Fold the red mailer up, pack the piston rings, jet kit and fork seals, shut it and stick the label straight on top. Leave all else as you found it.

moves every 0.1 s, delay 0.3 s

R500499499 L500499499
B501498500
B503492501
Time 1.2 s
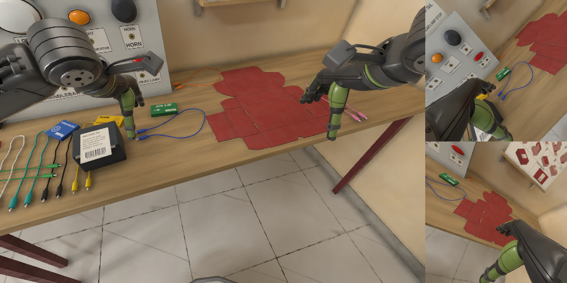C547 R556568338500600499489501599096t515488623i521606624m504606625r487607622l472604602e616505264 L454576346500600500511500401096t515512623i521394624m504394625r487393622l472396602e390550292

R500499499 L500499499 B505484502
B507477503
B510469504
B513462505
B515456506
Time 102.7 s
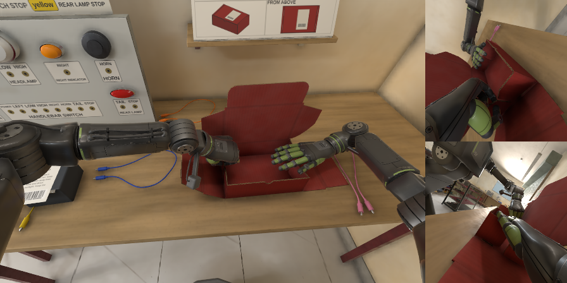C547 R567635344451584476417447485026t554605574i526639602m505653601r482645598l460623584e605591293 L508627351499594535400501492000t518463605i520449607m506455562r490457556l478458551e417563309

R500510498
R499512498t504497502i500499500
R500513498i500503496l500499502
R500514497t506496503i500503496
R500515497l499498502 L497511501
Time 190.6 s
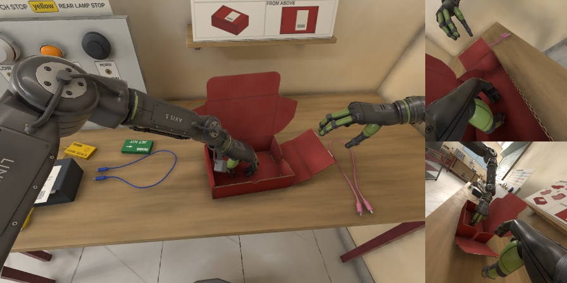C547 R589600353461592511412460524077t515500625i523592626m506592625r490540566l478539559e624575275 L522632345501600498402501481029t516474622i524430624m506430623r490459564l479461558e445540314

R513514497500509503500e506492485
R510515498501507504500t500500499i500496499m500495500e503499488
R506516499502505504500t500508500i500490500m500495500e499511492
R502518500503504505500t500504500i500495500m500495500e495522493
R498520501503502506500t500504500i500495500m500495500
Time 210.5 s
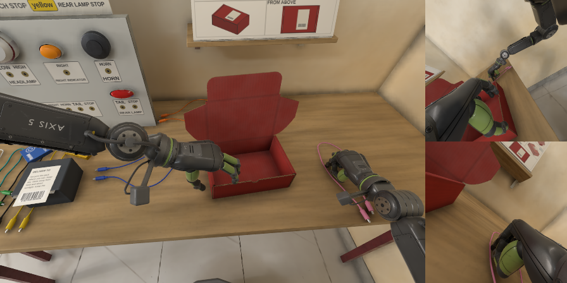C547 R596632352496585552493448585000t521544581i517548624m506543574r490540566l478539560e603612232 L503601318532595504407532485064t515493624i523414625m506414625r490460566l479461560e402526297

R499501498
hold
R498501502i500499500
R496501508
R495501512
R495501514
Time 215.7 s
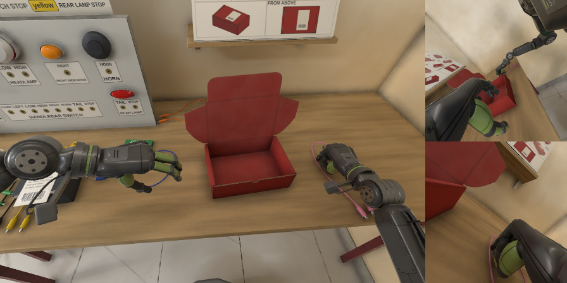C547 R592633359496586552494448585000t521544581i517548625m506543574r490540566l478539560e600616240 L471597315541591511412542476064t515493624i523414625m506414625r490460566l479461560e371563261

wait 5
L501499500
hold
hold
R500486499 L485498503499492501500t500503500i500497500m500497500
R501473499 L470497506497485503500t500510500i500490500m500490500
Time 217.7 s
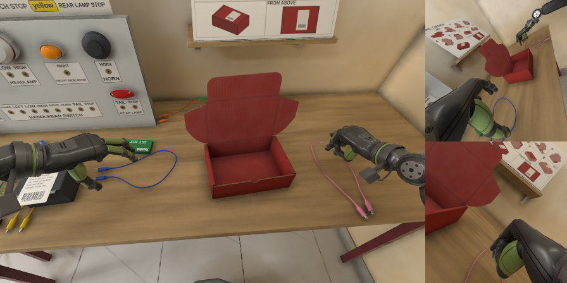C547 R591614357487590542466456583000t521544581i518546624m506543574r490540566l478539560e621595244 L441595322523596519432529433083t514503624i524404625m506404625r490460566l479461560e366554240

R498484496496482498500 L464499513497482503500t501507499i500494500m500492500
R497485496496482498500 L464500514497482502500t500506500
R497485496495482498500 L465501516497482501500t500503500i500497500
R497485496495482497500 L464502518497482500500
R498486497496484498500 L464502519497482500500
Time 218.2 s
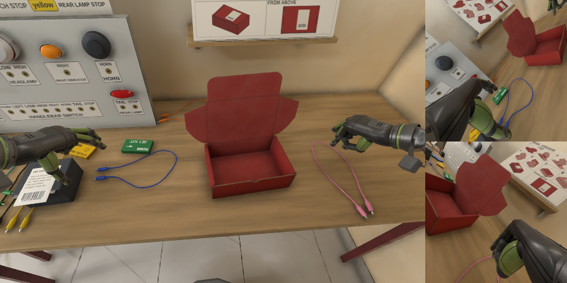C547 R590606354479593529438464570000t521544581i517547624m506543574r490540566l478539560e626584252 L421594328511598519457521412092t515507624i524400625m506400625r490460566l479461560e366552234

R498488497497488499500 L464503519497482500500
R499493498499493499500e501492508 L464503520497482500500
L464502520497482500500
L464501519498482500500
L464502519498482500500e501502517
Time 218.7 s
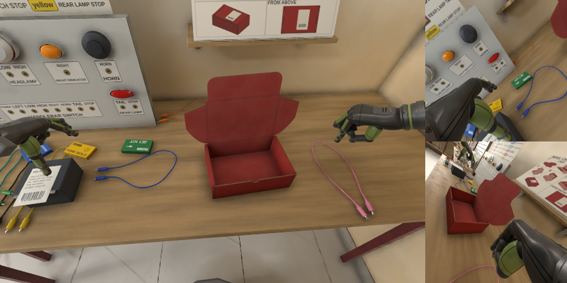C547 R589599351476596514419472551000t521544581i517547624m506543574r490540566l478539560e628576263 L401595338505599515490515402096t515510624i524397625m506396625r490460566l479461560e366553237

L464503520497482500500e502501520
L464502520497482500500
L464503519497482500500
L463502520497482500500
L463502520497482500500
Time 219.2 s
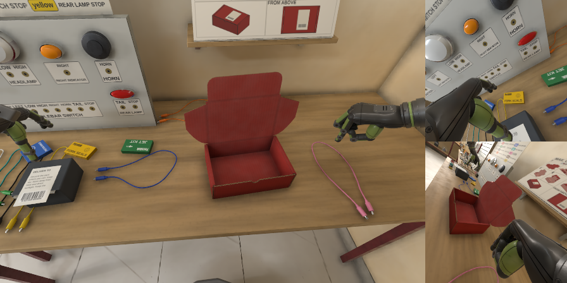C547 R589599351476596514417473549000t521544581i517547624m506543574r490540566l478539560e628575263 L381597349502599510524510403096t515510624i524397625m506396625r490460566l479461560e367555246

L464502519498482500500
L464502519498482500500
L464503520497482500500
L466505519497483500500
L470510517498485501500
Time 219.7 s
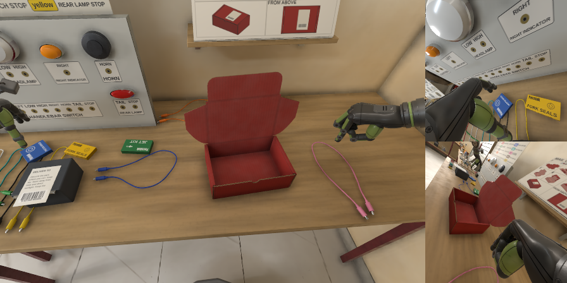C547 R589599351476596514417473549000t521544581i517547624m506543574r490540566l478539560e628575263 L361599359501600505555503417096t515510624i524397625m506396625r490460566l479461560e370557260

L481525510499490501500
L491536504e508511510
L497526500500499501500e503506504
L499508499e501501503
Le501502500
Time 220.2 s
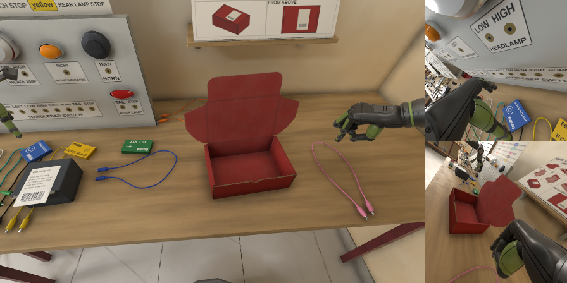C547 R589599351476596514417473549000t521544581i517547624m506543574r490540566l478539560e628575263 L345606368501600500577499436096t515510624i524397625m506396625r490460566l479461560e378559277

hold
hold
hold
hold
hold
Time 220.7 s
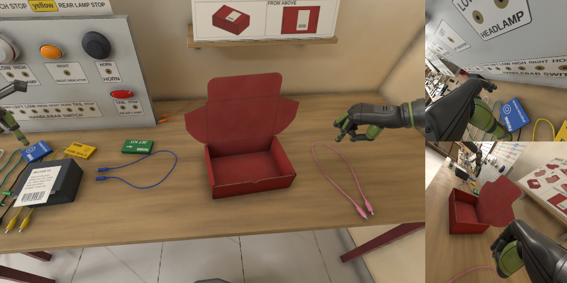C547 R589599351476596514417473549000t521544581i517547624m506543574r490540566l478539560e628575263 L343613368500600500577500436096t515510624i524397625m506396625r490460566l479461560e379561278

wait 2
L503513501t500496501i500502500m500502500
L506527502t500489503i500505502m500506501r500500498l500500499
L507532502500499500500t500495502i500502501m500503501r500500499l500501500
L504529501t500500499i500501500r500500501
L503526500t500497500i500503500m500503500r500499500l500500499
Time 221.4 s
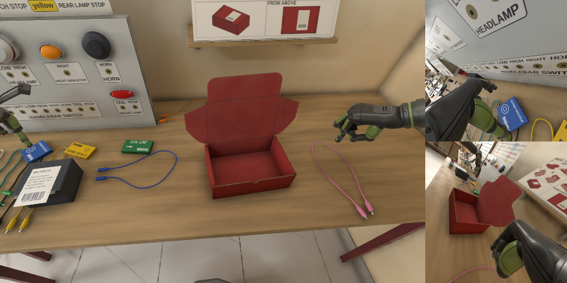C547 R589599351476596514417473549000t521544581i517547624m506543574r490540566l478539560e628575263 L344617369500600500577500436095t515508624i524398625m506397625r490460566l479461560e379562278

L501522499t500501499i500500499m500501499r500500501l500499500
L501512499i500497498
L500503499m500499500l500500501
hold
hold
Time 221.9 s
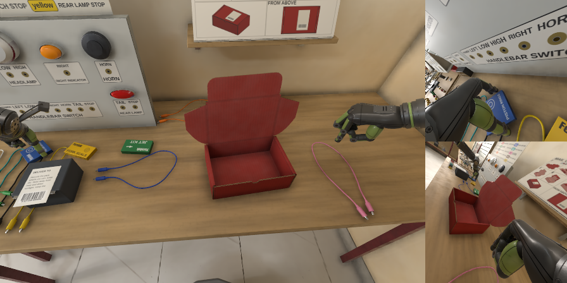C547 R589599351476596514417473549000t521544581i517547624m506543574r490540566l478539560e628575263 L346632370500600499578499437084t515502625i523405627m506402625r490460566l479461559e383569280

Li501496498
Lt500493501i500494498m500503500r500500499l500500499
Lt500487502i500497499m500506500r500500497l501500497
Lt500490500i500502498m500510500r499500500l501500500
Lt500492499i501503498m500512500r500500501l500500501
Lt500502499i501503498m500500499
Lt500507500i500507499m500498500
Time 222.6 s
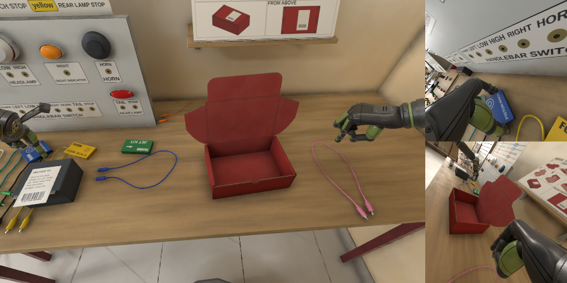C547 R589599351476596514417473549000t521544581i517547624m506543574r490540566l478539560e628575263 L346632370500600500578500437077t515497626i523405627m506405625r490460565l479461558e383570281

Lt500496500i500499500m500502500
Lt500487500i500502501m500507500r500500498l501500498
Lt501479499i500504501m500510499r500500497
Li499508501m500510499l501499497
Li499509500m500511499r500500497
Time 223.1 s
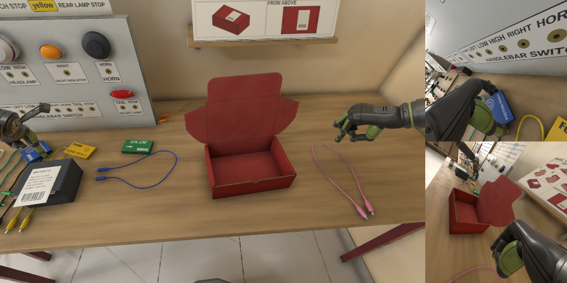C547 R589599351476596514417473549000t521544581i517547624m506543574r490540566l478539560e628575263 L346632370500600500578500437073t515497625i524409626m506409625r490460566l478461559e383570281

Lr500500497l500500498
Lt500484499r500500497l500500498
Lr500500497l500500498
hold
Li500507500r500499497l500499498
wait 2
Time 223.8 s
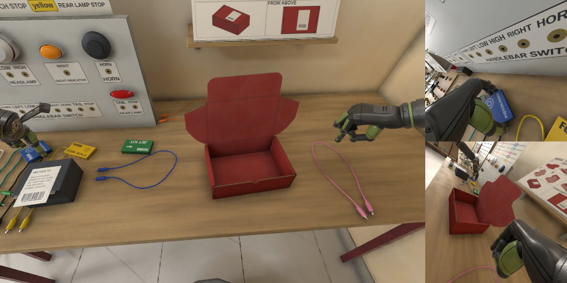C547 R589599351476596514417473549000t521544581i517547624m506543574r490540566l478539560e628575263 L346632370500600500578500437070t515495624i523410626m506410625r490460560l479460554e383570281

L500482499r499499499l500499498
L500465499e493484495
L499454499e493480496
L502452498r500499499e494480496
L511457496500501500500
L521468493500503500500
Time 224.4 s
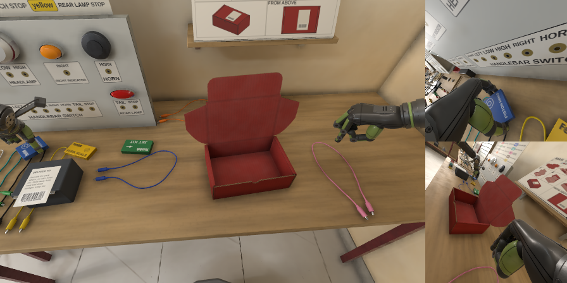C547 R589599351476596514417473549000t521544581i517547624m506543574r490540566l478539560e629575263 L346625370500600500578500437070t515495624i524410626m506410625r490459557l478458551e381566279

L535481490500504500500
L545492488500504499500
L550498486499505499500
L552499486499506500500
L552499486500506500500e497497495
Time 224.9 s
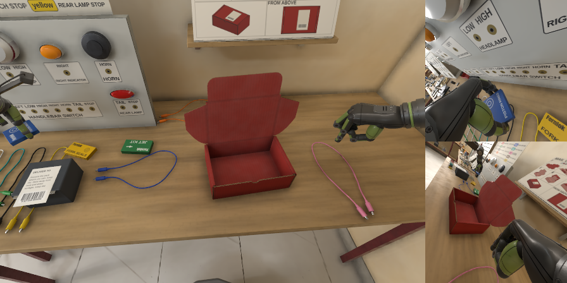C547 R589599351476596514417473549000t521544581i517547624m506543574r490540566l478539560e628575263 L355606367500600500575501434070t515495624i524410626m506410625r490458556l478458551e376559274

L552500485500505499500
L552499485499505499500
L553499486499506499500
L552499487500506499500
L552499486500505499500
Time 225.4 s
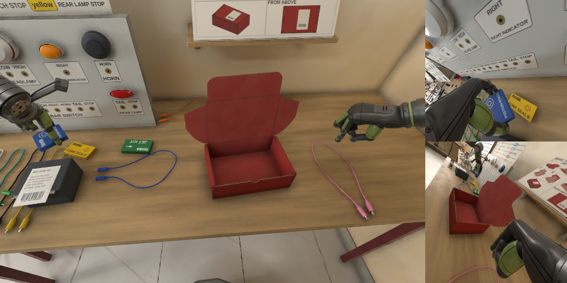C547 R589599351476596514417473549000t521544581i517547624m506543574r490540566l478539560e628575263 L383605360499600501569501427070t515495624i524410626m506410625r490458556l478458551e374558269

L552499486499505500500
L551499486499506500500e511499519
L551499486500506499500
L551498486500505499500
L551499486499505500500
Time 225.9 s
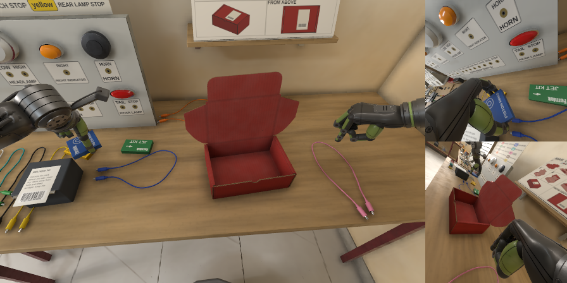C547 R589599351476596514417473549000t521544581i517547624m506543574r490540566l478539560e628575263 L412605353500600500561500421070t515495624i524410626m506410625r490458556l478458551e377560275

L551499486499506500500
L551499486500506500500
L551498486500505499500e529502528
L551498486500505499500e532500528
L551498486500506500500e533490528
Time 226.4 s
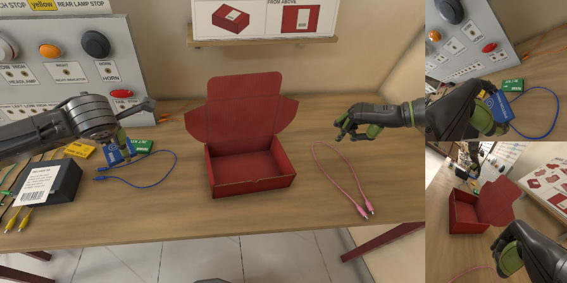C547 R589598351476596514417473549000t521544581i517547624m506543574r490540566l478539560e628575263 L440604346500600500552500415070t515495624i524410626m506410625r490458556l478458551e386562287

L551499488499506500500e538477529
L550498492500505500500e541471527
L550499496500505500500e543482523
L550499500500506499500e545492519
L550501504500506499500
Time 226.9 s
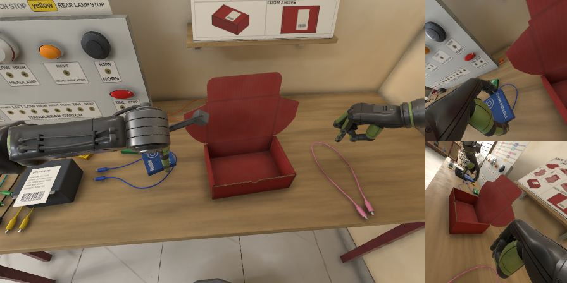C547 R589599351476596514417473549000t521544581i517547624m506543574r490540566l478539560e628575263 L469604339500600500543500410070t515495624i524410626m506410625r490458556l478458551e404558303

L551500507500506499500
L551499509500506500500
L551500509500506500500
L551500509500506499500e546500503
L551500510501506499500e547498500
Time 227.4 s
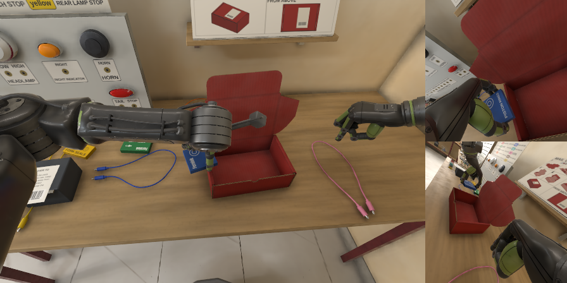C547 R589598351476596514417473549000t521544581i517547624m506543574r490540566l478539560e628574263 L497604341500600500534500406070t515495624i524410626m506410625r490458556l478458551e428553313

L550500510501506499500e549503497
L549501509501506499500e548507494
L542506508501505499500
L534513507501504499500
L522523505501503499500
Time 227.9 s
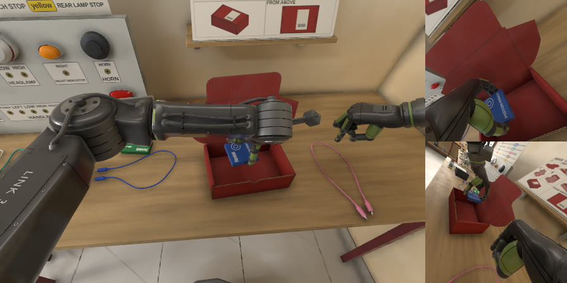C547 R588599351476596514417473549000t521544581i517547624m506543574r490540566l478539560e628575263 L525605346500600499523499403070t515495624i524410626m506410625r490458556l478458551e454554314

L512532502e516526492
L504537501e509533492
L500538500e506534491
L499532499e504527492
L499523498e504520493
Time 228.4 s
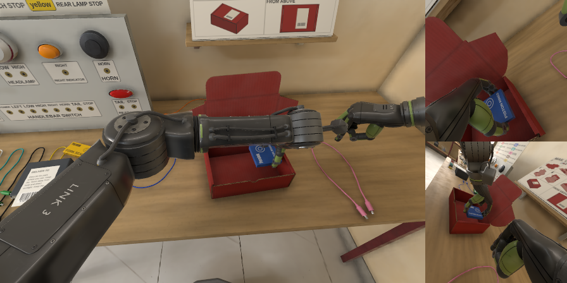C547 R588598351476596514417472549000t521544581i517547624m506543574r490540566l478539560e627574263 L542615350500600499517499401070t515495624i524410626m506410625r490458556l478458551e470562309

L499512499e503512495
L499503499
hold
hold
hold
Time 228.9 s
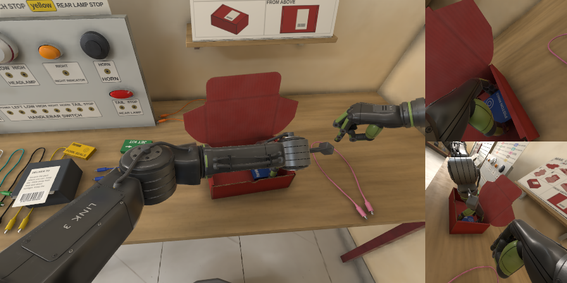C547 R588599351476596514417472549000t521544581i517547624m506543574r490540566l478539560e627575263 L542631350500600500516500401070t515495624i524410626m506410625r490458556l478458551e471575306

hold
L498498499
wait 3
Lt500491500i500503500m500505499
L499498499t499500500i500501500m500501500
Lt500502500i500498500m500498500
Lt500504500i500496500m500496500
Lt500507500i500492500m500493500r500501502l500501501
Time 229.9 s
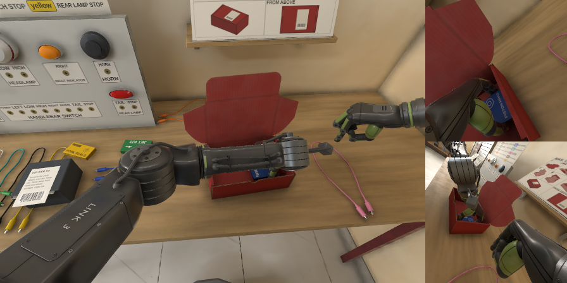C547 R588599351476596514417472549000t521544581i517547624m506543574r490540566l478539560e627575263 L542631350500600500517500401070t515495624i524410626m506410625r490458556l478458551e471575306

Lt500507500i500494500m500494500r500503503l501503503
Lt500504500i500498500m500497500r500501506l501502505
Lr500500504
L499494499t500499500r500501503l500500502
L499485499r500500502l500500502
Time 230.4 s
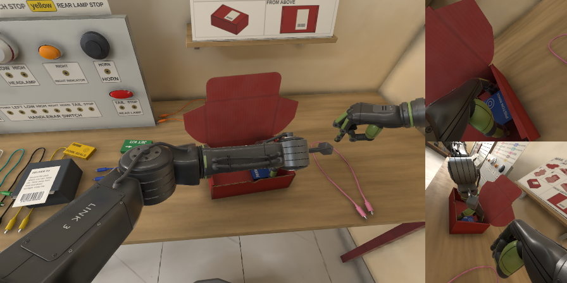C547 R588599351476596514417472549000t521544581i517547624m506543574r490540566l478539560e627575263 L542631350500600500516500401085t515503624i524402625m507403625r490459558l478460552e471575306

L499473499t500501500i500499500m500499500r500500502
L498463499t500501500r500500502l500500502
L495459497r500500502l500500502
L489462496r500500502e491479508
L480469495500501500500t500497500i500501500m500501500l501500502e482473511
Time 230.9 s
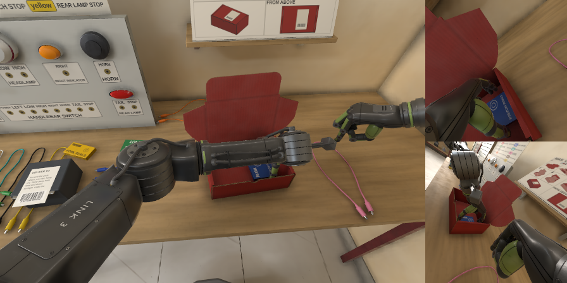C547 R588599351476596514417472549000t521544581i517547624m506543574r490540566l478539560e627575263 L542625350500600500517500401086t515504624i524403626m507403625r490460563l479461557e470572307

L470477493500502500500t500492501i500504501m500504500r500499499l501500500e470476511
L460485491t500497500i500501500m500501500r500499500l500500501e460486509
L452492489499502500500t500492501i500504500m500505500r500500499l500500499e455494507
L448497487499502501500t500499500i500499500m500502500r500500501l500500501
L447497487500502501500t500503500i500500499m500501500
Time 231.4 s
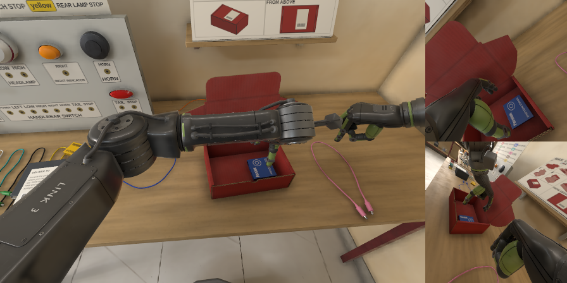C547 R588599351476596514417472549000t521544581i517547624m506543574r490540566l478539560e627575263 L534607348501600500515500401083t515501625i524403626m507403625r490460566l479461559e460561312

L447497487500502500500t500505499
L446498487499502500500m500499500e446500491
L446498487499502500500e447497487
L446497487499502501500e448497483
L447497488500502501500e450498479
